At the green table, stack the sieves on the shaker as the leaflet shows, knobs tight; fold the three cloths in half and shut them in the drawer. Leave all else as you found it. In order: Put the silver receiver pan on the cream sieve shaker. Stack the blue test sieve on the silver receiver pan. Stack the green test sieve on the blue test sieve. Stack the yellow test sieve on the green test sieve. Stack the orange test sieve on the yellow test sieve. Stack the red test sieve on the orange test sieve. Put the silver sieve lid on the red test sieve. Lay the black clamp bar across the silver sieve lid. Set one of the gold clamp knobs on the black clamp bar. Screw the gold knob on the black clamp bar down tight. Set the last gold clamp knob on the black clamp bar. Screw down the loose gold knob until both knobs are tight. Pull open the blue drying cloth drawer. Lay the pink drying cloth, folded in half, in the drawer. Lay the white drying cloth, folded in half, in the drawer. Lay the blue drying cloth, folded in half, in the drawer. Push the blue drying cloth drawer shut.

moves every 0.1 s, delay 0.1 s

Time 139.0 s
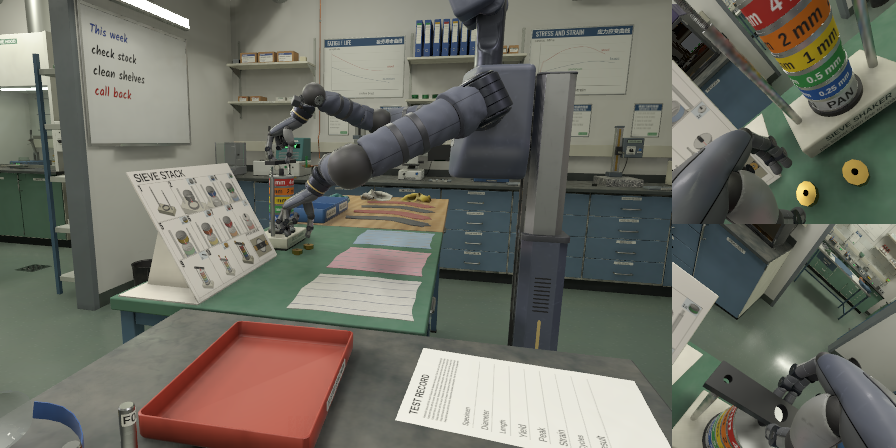C510 R455514613500600500404500528026t515525625i524566625m507566625r490543556l478542551e537483661 L471566577500600500596500474045t515483625i524423626m506423625r490459566l479461559e506513490

R500502500500500501500
R501502500t501521494
R501503500
R500503500
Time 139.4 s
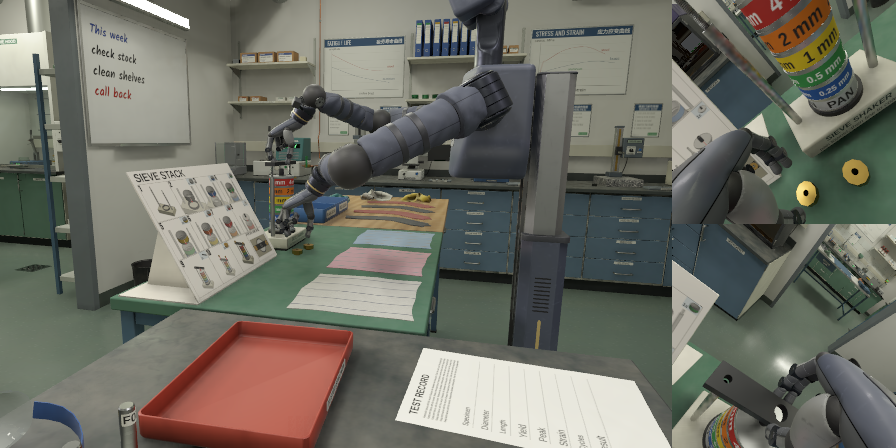C510 R455515613499600500404499528026t515525625i524566625m507566625r490543556l478542551e537484661 L471566577500600500596500474045t515483625i524423626m506423625r490459566l479461559e506513490

R500504500
R500504500
R500504500
R500504500
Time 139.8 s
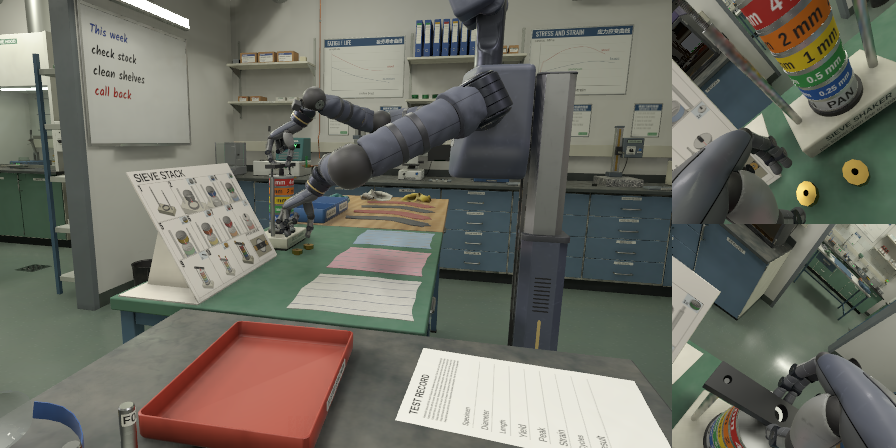C510 R455517613499600500404499528026t515525625i524566625m507566625r490543556l478542551e537485661 L471566577500600500596500474045t515483625i524423626m506423625r490459566l479461559e506513490

R501505500
R501505500
R500504500
R500504500
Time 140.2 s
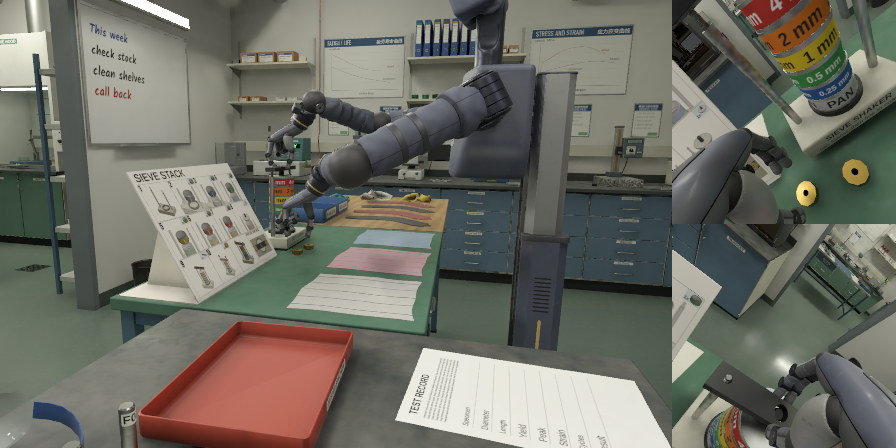C510 R455519613499600500404499528026t515525625i524566625m507566625r490543556l478542551e538486661 L471566577500600500596500474045t515483625i524423626m506423625r490459566l479461559e506513490

R500504499
R501504499
R501504500
R500504500
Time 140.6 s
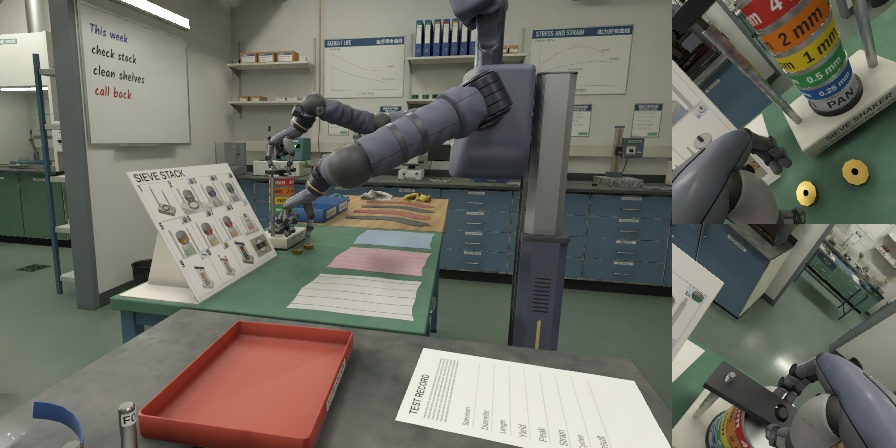C510 R455521613499600500404499528026t515525625i524566625m507566625r490543556l478542551e538487661 L471566577500600500596500474045t515483625i524423626m506423625r490459566l479461559e506513490

R500504500
R500503500
R500503500
R501502500
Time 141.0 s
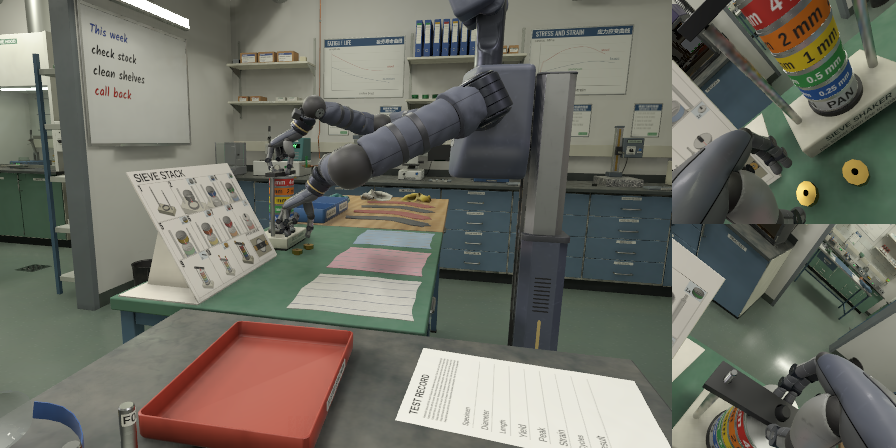C510 R455523613499600500404499528026t515525625i524566625m507566625r490543556l478542551e538488661 L471566577500600500596500474045t515483625i524423626m506423625r490459566l479461559e506513490

R501501500
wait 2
R500502500t502515497i499492498m499492497
Rt500504499i500498499m500498499
Rt500499500i500501500m500501500
Rt500498500i500502500m500502500
Rt500497500i500503500m500503500
Rt500496500i500504500m500505500
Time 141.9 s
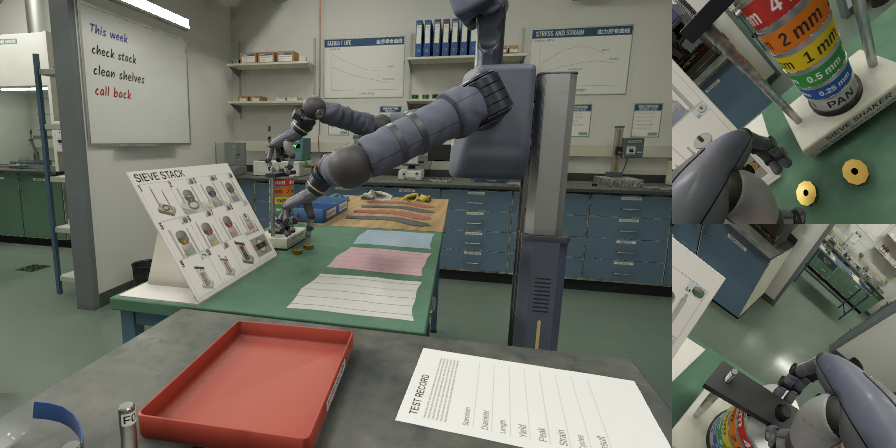C510 R455523613499600500404499528030t515523625i524568625m507568625r490543556l478542551e538488661 L471566577500600500596500474045t515483625i524423626m506423625r490459566l479461559e506513490

Rt500488500i500511500m500511500r500499502l500499501
Rt500487500m500509500r500498506l501498505
Rt500488500r500498504l500498504
Rr500498506l501498506
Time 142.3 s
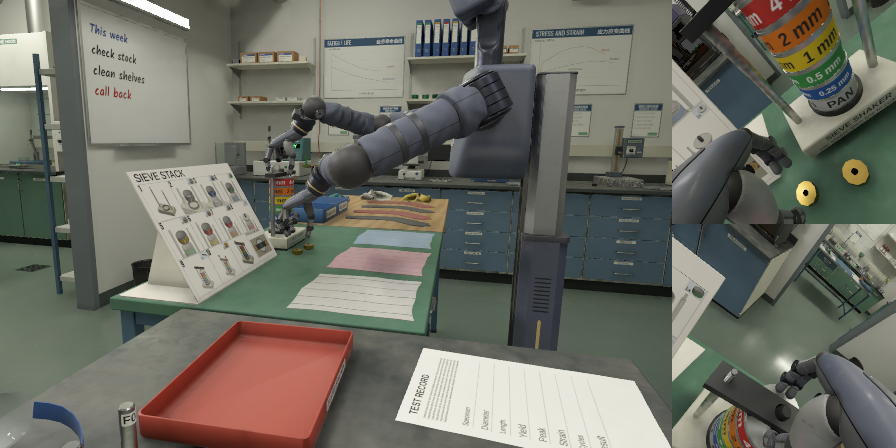C510 R455524613499600500404499528047t515515624i524577625m507578626r490542558l478541552e538488661 L471566577500600500596500474045t515483625i524423626m506423625r490459566l479461559e506513490

Rt501496499r500499505
Rt501502500l501500504
Rt500505500l500500502
Rr500500501
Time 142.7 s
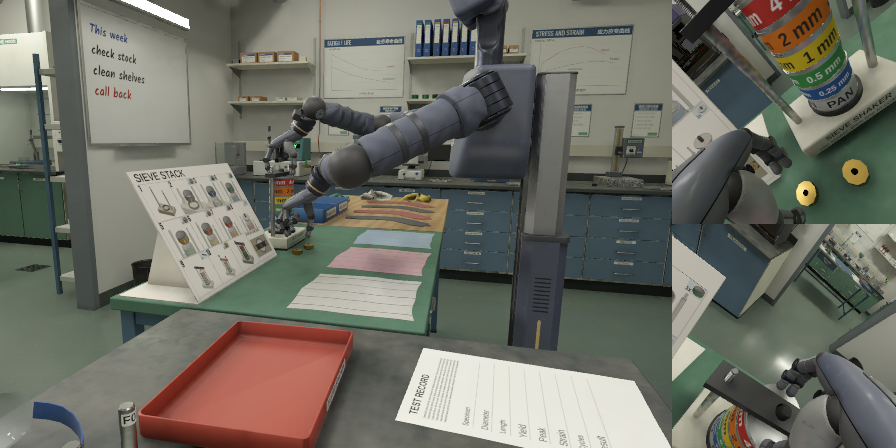C510 R455524613499600500404499528054t515510624i524579625m506579625r490540565l479539559e538488661 L471566577500600500596500474045t515483625i524423626m506423625r490459566l479461559e506513490

Rt500503500i500499500m500499500
Rt500507500i499497500m500497500l500500499
Rt500512499i499495500m500495499r500500497l501500497 Lt500504500i499495501m500506498
Rt500513499i499495500m500494499 Lt500513501i497485501m499518487
Rr500500497l501501497 Lt500522500i495477500m499530469
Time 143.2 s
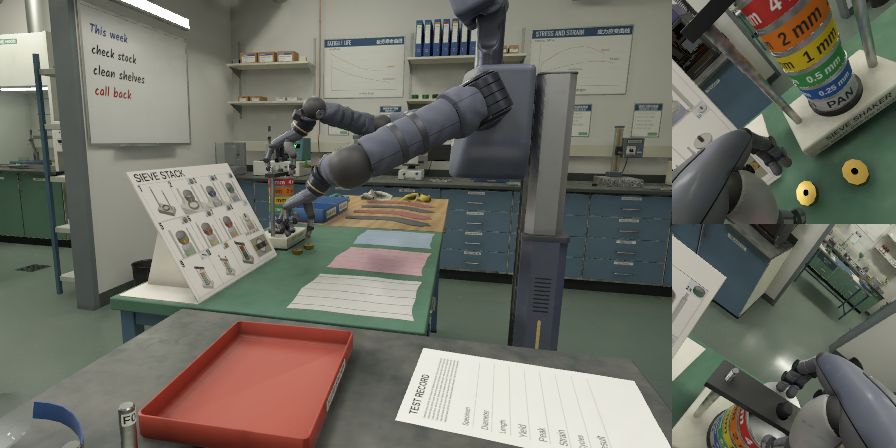C510 R455524613499600500404499528047t515514624i523576625m506576625r490540564l479539558e538488661 L471566577500600500596500474047t515485625i523420626m506427624r490459566l479461559e506513490

Rr500500497l501501497 Lt500524498i494478497m500524460
Li494487497m501513468
Rr500500497l500500498 Lm501504481
Rr500500497l500500498 Lm500501491
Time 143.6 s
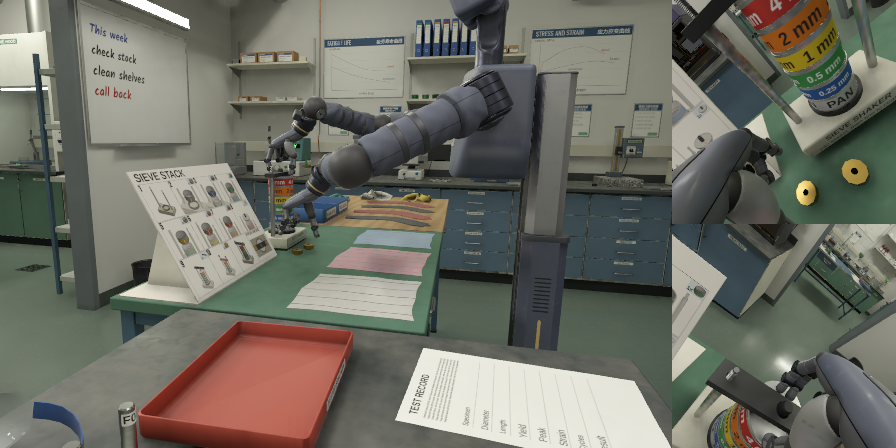C510 R456524613499600500404499528044t515515624i523575625m506573624r490540560l479540554e538488661 L471565577500600500596500474069t515510624i516397625m506455581r490459566l479461559e506513490

Rl500500498
R499500501t501508499m500501500r500501498l500501498 Lt500496501i500505501m500500498
R499497501t501505500i500501500m500502501 L499501500t500489501i500512501
R498492501t500503500m500503501r499502500l500501500 Lt500485501i500512501
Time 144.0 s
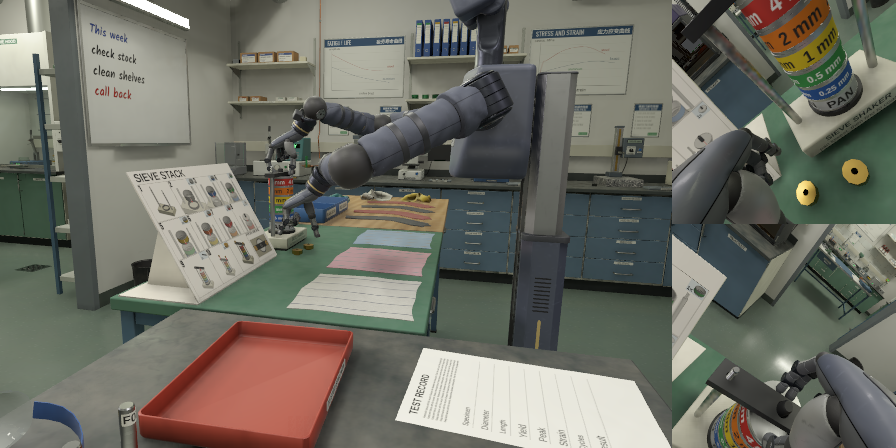C510 R456524613499600500404499528044t515515624i523575625m506573624r491541558l479540552e538488661 L471566577500600500596500474066t515509624i515400626m506456575r490459566l479461559e506513490

R498485500t500502500i501502500m500503501l500500501 L500502500t500488500i500508499
R501479499t499495500i501504500m500504500r500499506l500499506 L500502500t500489500i500509499
R506477500 L500502500t500489500i500511500
R505486501 Lt500492500i500506500r500500499
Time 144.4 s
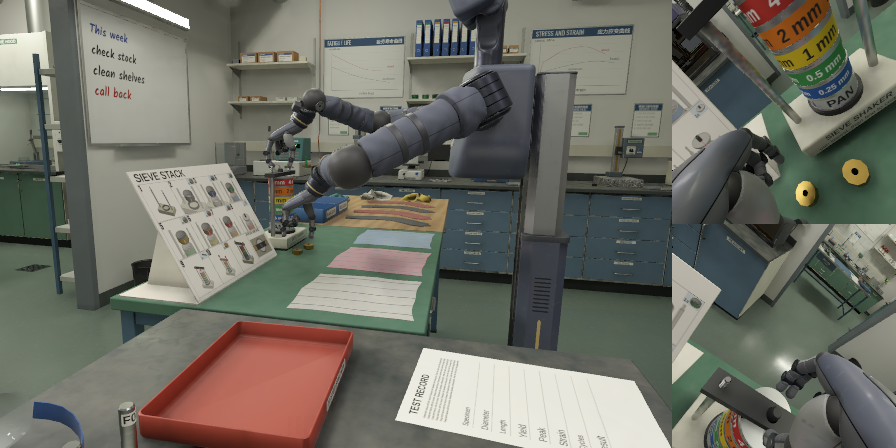C510 R456517613499600500404499528046t515517624i524578625m507578625r490541561l478540555e537485661 L471566577500600500596500474043t515493625i515414625m506456574r490459566l479461559e506513490

R502496501m500501500r500500502l500500502 Lt500499500r500501500
Rr500500502l500500502 Lt501500500i500503500
R500500500r500500502 Lt501487498i501515498m500500498r500500498l500500499
Rr500500502 Lt500497500i500502500m500501500r500499500l500501500
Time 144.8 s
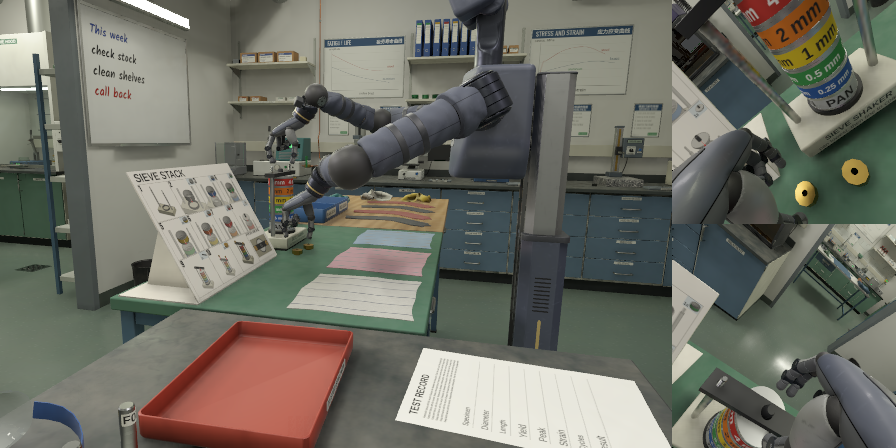C510 R457514613499600500404499528050t515514624i524579625m507579625r490540564l478540559e538483662 L471567577500600500596500474035t515488625i515420625m506456574r490460566l479461559e506513490

Rl501499501 Lt500492499i501507499m500500499r500500499
R500498500 L500500500t499502501i499496501m500500501r500500501l500500501
R500495500 L500501500
R502491500 L500502500
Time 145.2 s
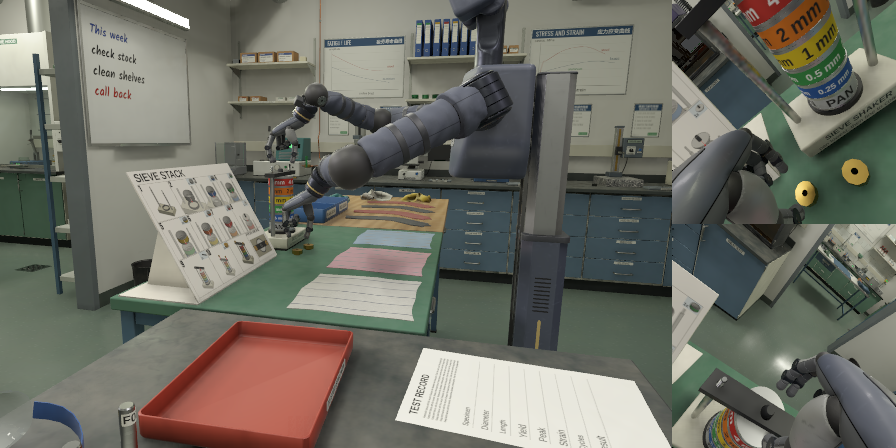C510 R457514613499600500404499528050t515514624i524579625m507579625r490540566l479539560e538483662 L471567577500600500596500474025t515481624i515425625m506457574r490460566l478461559e506513490

R505488501 L500503500t500501500i500499500
R514489503 L500504500
R525494505 L501505500
R532498508500499500500 L501506500
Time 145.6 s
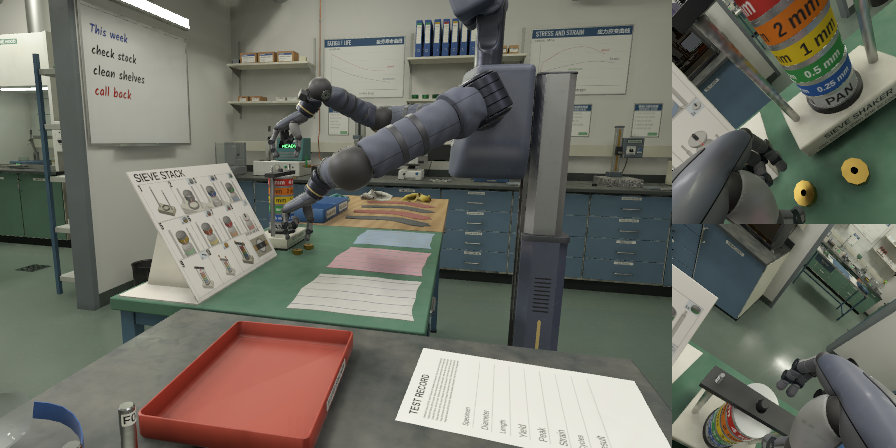C510 R461509614499600500404499528050t515514624i524579625m507579625r490540566l479539560e539481664 L471568577500600500596500474028t515483625i515423625m506457574r490460566l478461560e506514490

R534500508500499499500 L501506500
R533500507 L500506500
R533500506500499499500 L500506500
R532503507 L500506499
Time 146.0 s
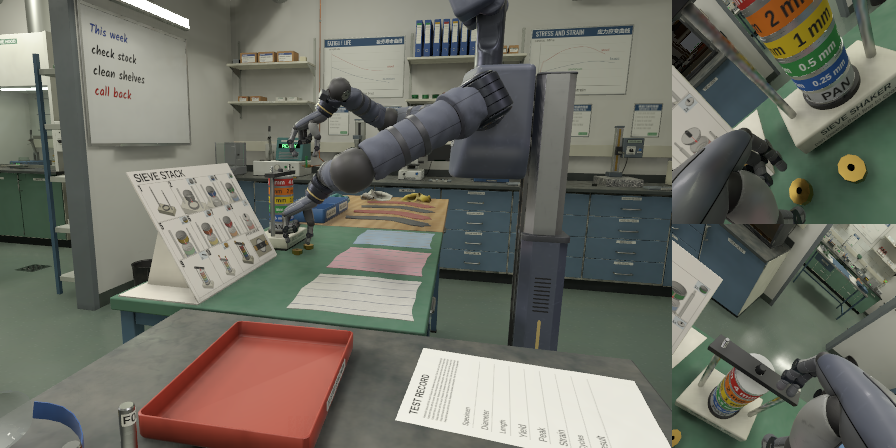C510 R476509617499600500404499527050t515514624i524579625m507579625r490540566l479539560e546482673 L471571577500600500596500474028t515483625i515423625m506457574r490460566l478461560e507515490

R530506509 L500505500
R527510511 L500505500
R523516512 L500506500
R520521514 L500507500
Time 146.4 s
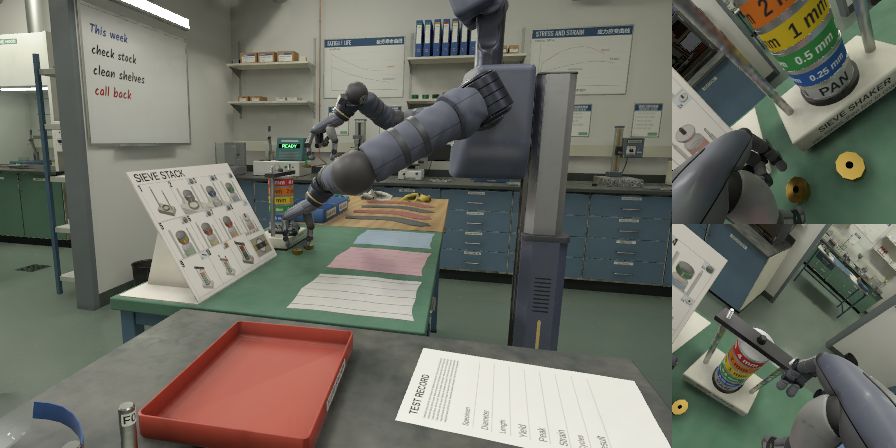C510 R489513621499600500404499527050t515514624i524579625m507579625r490540566l479539560e554483680 L471573577500600500596500474028t515483625i515423625m506457574r490460566l478461560e507516490

R519523515 L500506500
R518524515 L500505500
R518524514 L500505499
R517523513 L500505499
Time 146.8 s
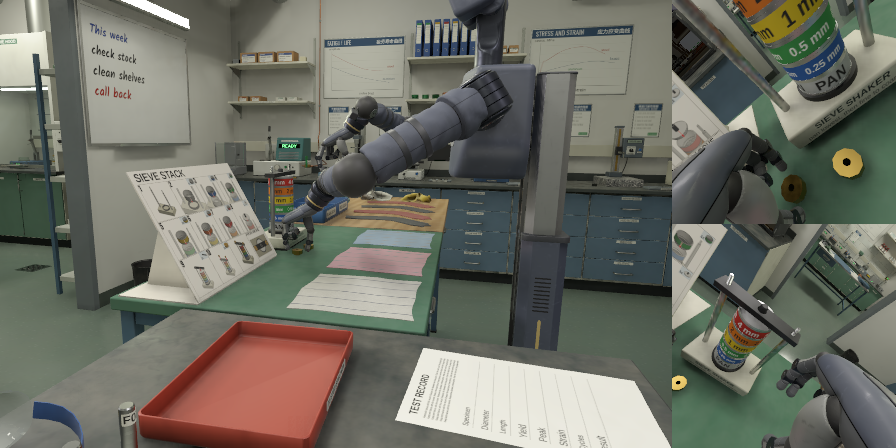C510 R497523628500600500404500527050t515514624i524579625m507579625r490540566l479539560e565488687 L471576577500600500596500474028t515483625i515423625m506457574r490460566l478461560e508517491

R514520512 L500505499
R511515509 L500504500
R507509505
R503504503 L500501500
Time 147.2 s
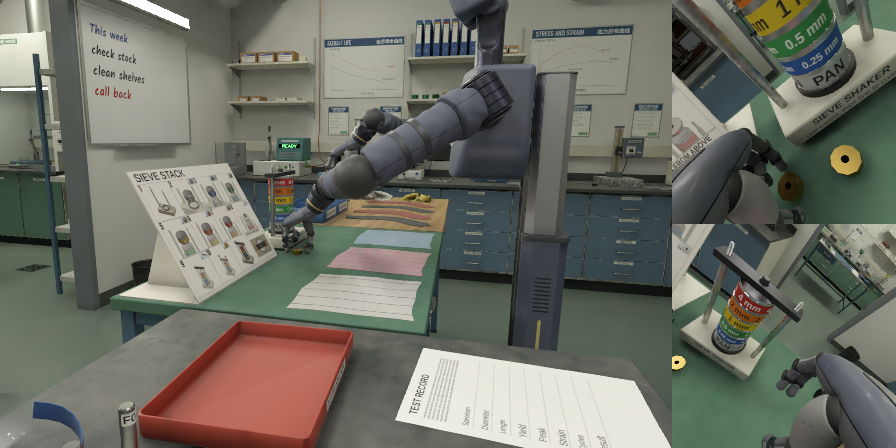C510 R503531633500600500404500527050t515514624i524579625m507579625r490540566l479539560e574491691 L471578577500600500596500474028t515483625i515423625m506457574r490460566l478461560e508518491

R501501501
hold
hold
Lt500495500i500504500
Lt500487500i500512500
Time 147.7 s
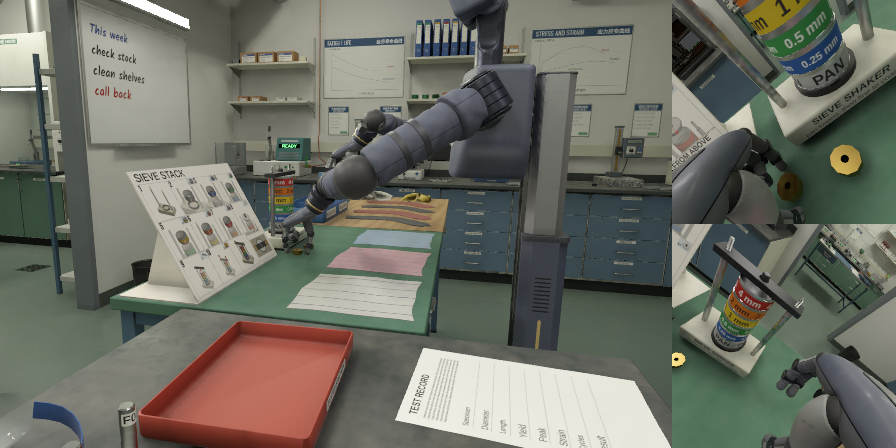C510 R504532633500600500404500527050t515514624i524579625m507579625r490540566l479539560e575491692 L471578577500600500596500474028t515483625i515423625m506457574r490460566l478461560e509519491

Li500512500
Lt500489500i500512500
Lt501497499i501504499
Lt501492497i502509497m500500497r500500497l501500498
